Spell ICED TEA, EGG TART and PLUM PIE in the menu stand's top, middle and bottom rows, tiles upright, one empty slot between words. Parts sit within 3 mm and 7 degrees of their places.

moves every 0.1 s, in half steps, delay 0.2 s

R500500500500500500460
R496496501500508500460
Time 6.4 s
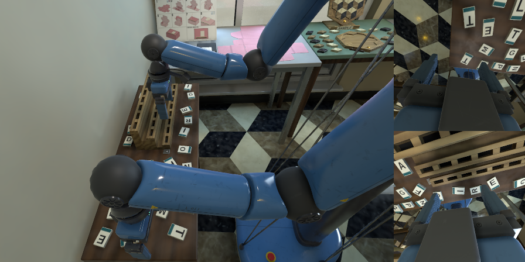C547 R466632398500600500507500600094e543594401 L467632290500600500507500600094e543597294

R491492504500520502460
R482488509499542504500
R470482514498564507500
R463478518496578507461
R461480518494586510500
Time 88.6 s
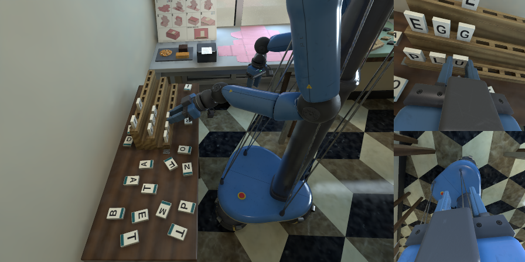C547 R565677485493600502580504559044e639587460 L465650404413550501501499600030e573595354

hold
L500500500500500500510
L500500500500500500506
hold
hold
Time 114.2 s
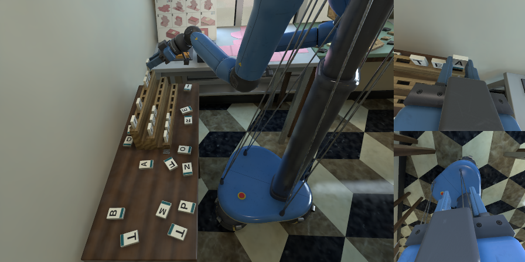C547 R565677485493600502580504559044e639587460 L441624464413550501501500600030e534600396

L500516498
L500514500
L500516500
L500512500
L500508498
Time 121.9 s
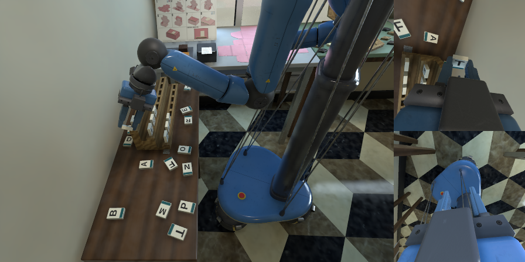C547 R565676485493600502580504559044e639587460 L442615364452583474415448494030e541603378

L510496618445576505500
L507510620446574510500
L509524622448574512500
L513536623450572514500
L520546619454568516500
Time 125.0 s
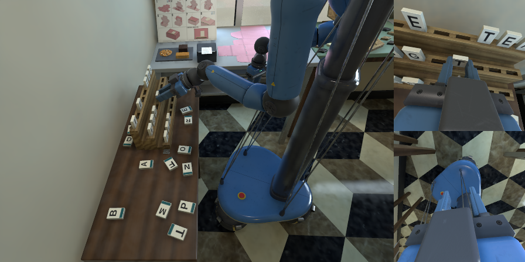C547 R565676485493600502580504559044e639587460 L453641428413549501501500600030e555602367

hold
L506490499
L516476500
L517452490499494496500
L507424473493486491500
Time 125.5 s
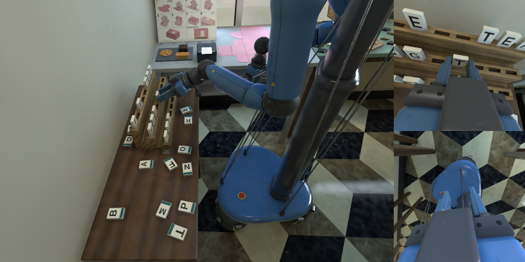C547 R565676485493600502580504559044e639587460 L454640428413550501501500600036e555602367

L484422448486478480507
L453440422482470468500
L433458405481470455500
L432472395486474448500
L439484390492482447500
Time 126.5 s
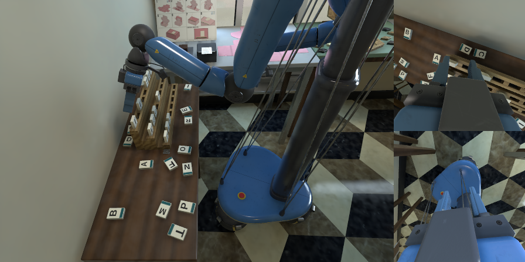C547 R565676485493600502580504559044e639587460 L434621384467591473485523596043e527601383

L511552395523504463500
L533574415525504463500
L547592445521502464500
L549600478514500471500
L540590499506500481500
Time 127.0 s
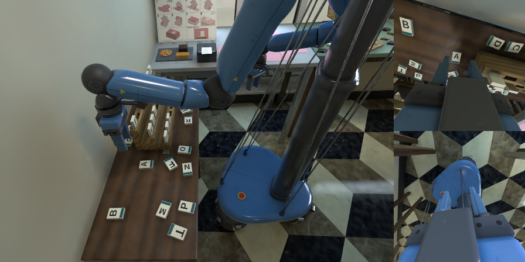C547 R565676485493600502580504559044e639587460 L437636356504600495495505600043e512596373

L528564503503500488500
L514534504
L504512500
hold
hold
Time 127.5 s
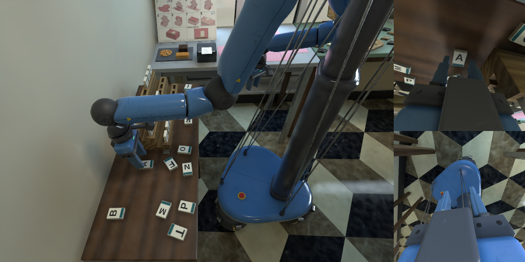C547 R565677485493600502580504559044e639587460 L445654355517598501496500600043e513597371

hold
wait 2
L498498502
hold
hold
L500500500
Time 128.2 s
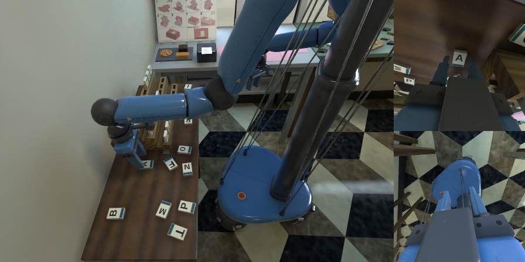C547 R565676485493600502580504559044e639587460 L444654355517599501496500600043e513597371

hold
L500502500
L502514500
L504526500
L504530500
L500528500
L500518500
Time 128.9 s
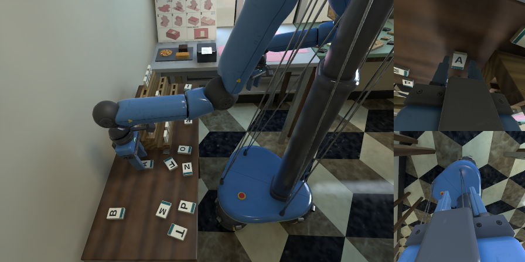C547 R565676485493600502580504559044e639587460 L445657356517599501496500600043e513597371

L500508500500498500472
hold
hold
hold
hold
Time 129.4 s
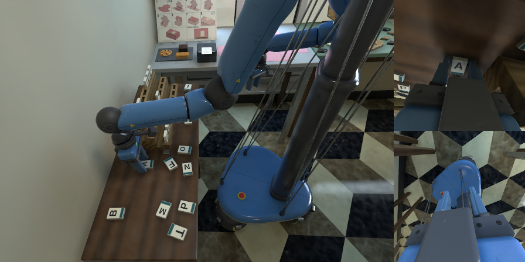C547 R565676485493600502580504559044e639587460 L445662356517599501495500600043e513597371

hold
L500496500
L498482500
L494462499498502502500
L480432500495502507500
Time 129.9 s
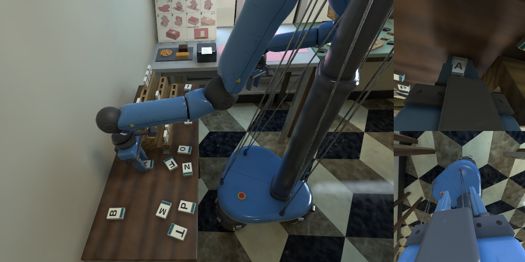C547 R565676485493600502580504559044e639587460 L445661356517599501495500600031e513597371

L467408504494500513500
L458396515490502519500
L452396526485502522500
L454400545481502526500
L460406560480500528500
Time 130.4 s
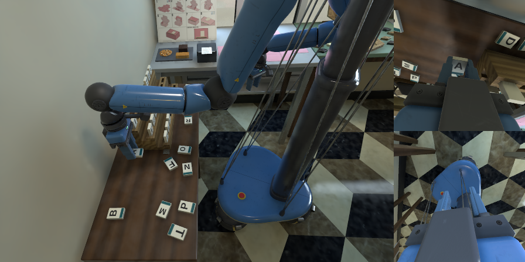C547 R565676485493600502580504559044e639587460 L438641357507600495496505600031e512596372

L467414574480500532500
L475422586482498534500
L486432597485496536500
L495444604487496537500
L503460609491498541500
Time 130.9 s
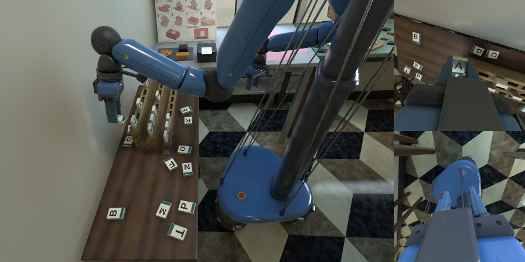C547 R565677485493600502580504559044e639587460 L428616374479595477492522597031e511596381

L510476612497500544500
L520498613501502544500
L528514612505506545500
L535528607509512541500
L542540602511516538500
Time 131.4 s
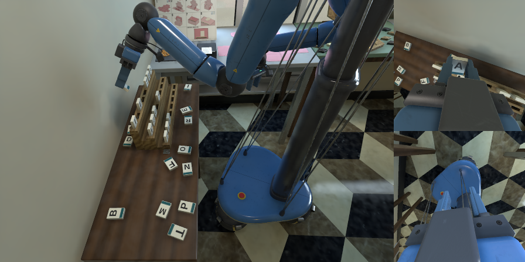C547 R565677485493600502580504559044e639587460 L430607405445578470481523596031e524600389

L549550597514520534500
L553558589514524530500
L553570573515524522500
L546578554512522514500
L527566529507514507500
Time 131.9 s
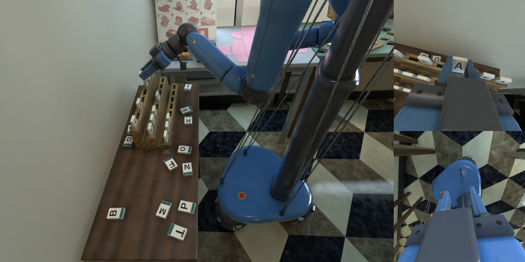C547 R565676485493600502580504559044e639587460 L442618433418555488490507599031e542603381

L511548509
L502528500
hold
hold
L500500498
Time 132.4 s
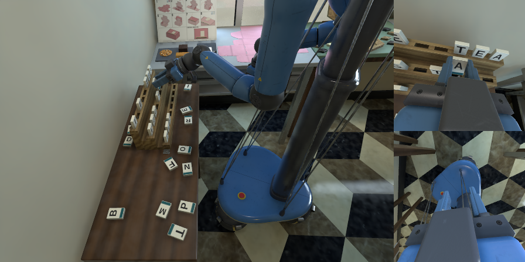C547 R565676485493600502580504559044e639587460 L449633441413550501501500600031e547603376

hold
L500500498500502500500
L502502500501500508500
L504504500499498522500
L508506499500500530500
L510508499500502532500
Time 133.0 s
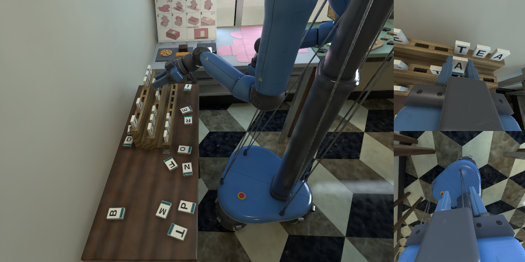C547 R565676485493600502580504559044e639587460 L449633440412548501501500600031e547603375

L510510499500502532500
L508510501501500528500
L506512501502500518500
L502514500501500508500
L500516500
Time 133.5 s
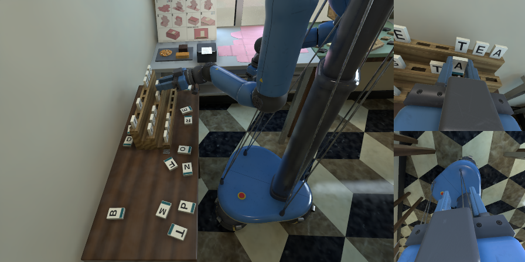C547 R565676485493600502580504559044e639587460 L451635440402521501501500600031e548603373

L500516500
L500514500
L500510500
L500506500
L500502500
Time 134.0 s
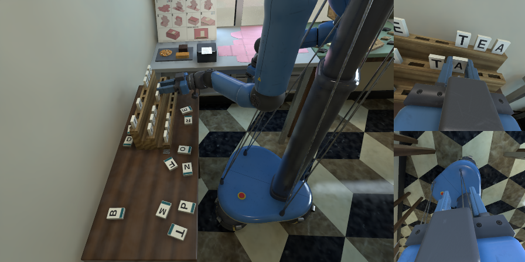C547 R565676485493600502580504559044e639587460 L451640440401517501501500600031e547603375

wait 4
L502500498
hold
hold
L500502500500500500510
L500502500500500500506
hold
hold
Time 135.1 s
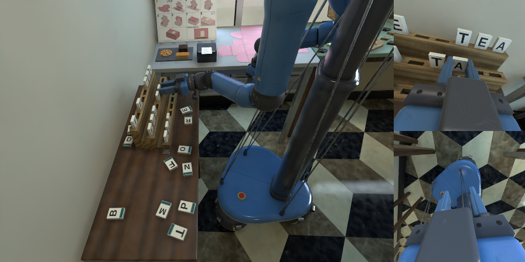C547 R565676485493600502580504559044e639587460 L451640440401517501501500600031e547603375

L502498500
L514488500
L527476495502498498500
L538460470509488491500
L542454441520474482507
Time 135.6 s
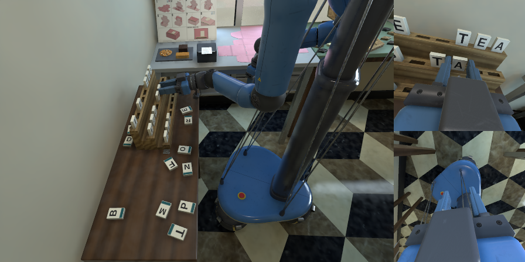C547 R565677485493600502580504559044e639587460 L454639440402517501501500600037e548603374

L536482408532460468500
L528518389542448457500
L534542391544444451500
L544552407547444449500
L553554426547444447500
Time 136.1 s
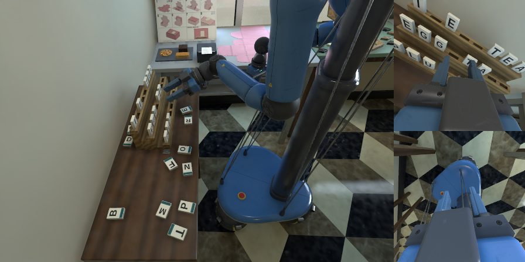C547 R565676485493600502580504559044e639587460 L462635421411542481471480593044e554601364

L559552445547444447500
L558546467549446448500
L555538483553450448500
L544524501556452453500
L533514514560454457500
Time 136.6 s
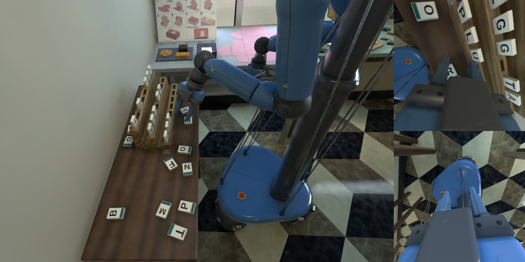C547 R565676485493600502580504559044e639587460 L478650403463590479415476546044e561600364

L517502524563458461500
L503496527560464469500
L494502519545474481500
L493510511527484491500
L495510505513492496500
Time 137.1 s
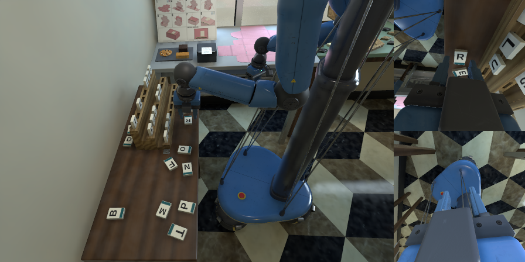C547 R565676485493600502580504559044e639587460 L484652407497597526400497501044e563601373

hold
hold
hold
L502514500
L502528502
L500530502
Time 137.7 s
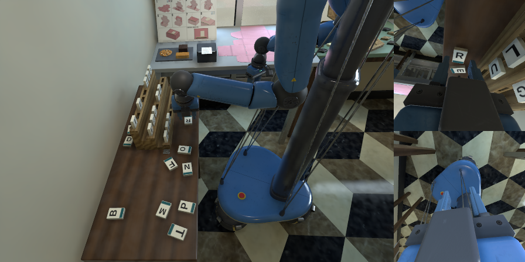C547 R565676485493600502580504559044e639587460 L483653408499594534400500495044e563601375

L500526500
L500516500
L500508500500500500472
hold
hold
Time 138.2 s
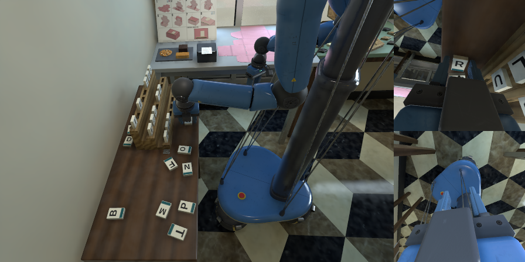C547 R565676485493600502580504559044e639587460 L483660409499594534400500496044e563601375

hold
hold
hold
L500498500
L496482501498506504500
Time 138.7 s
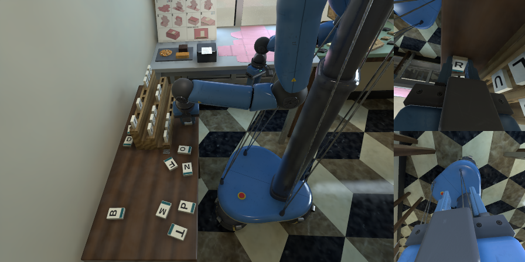C547 R565676485493600502580504559044e639587460 L483661409499594534400500496031e563601375

L489462505491514509500
L474436513477530521500
L459412525464548534500
L451400538458556543500
L450398548458556547500
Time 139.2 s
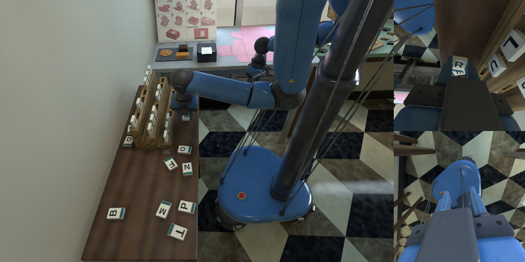C547 R565676485493600502580504559044e639587460 L480652410494596526401492508031e561602374

L452398559457552551500
L453402569459550553500
L452416579457552555500
L451436585455552557500
L449472584451552554500
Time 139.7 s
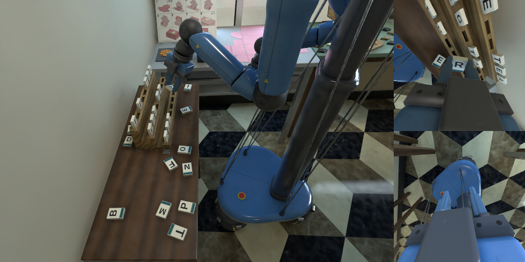C547 R565676485493600502580504559044e639587460 L467624425455589499431466564031e548603376

L450510582447552550500
L455550573449550540500
L467576558456544527500
L482570534472530515500
L493552511487516506500
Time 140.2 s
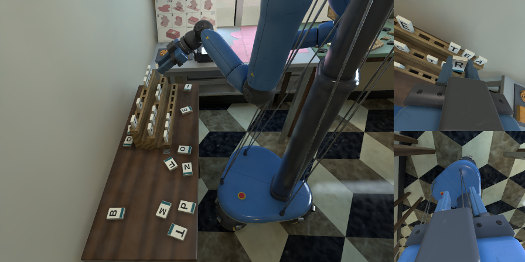C547 R565676485493600502580504559044e639587460 L454621447417556496486487598031e543603383

L498528500
L500510498
L500502498500500498500
hold
hold
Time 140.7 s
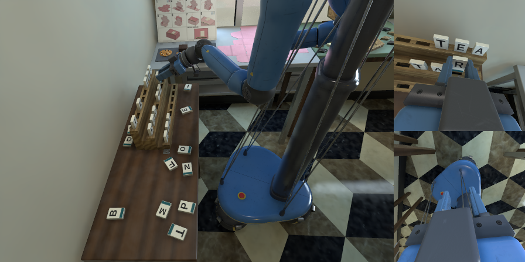C547 R565676485493600502580504559044e639587460 L451632452413550501501500600031e543603383

L502508498501500512500
L504514499499500522500
L506518499499500524500
L506518501502500518500
L504516500501500510500
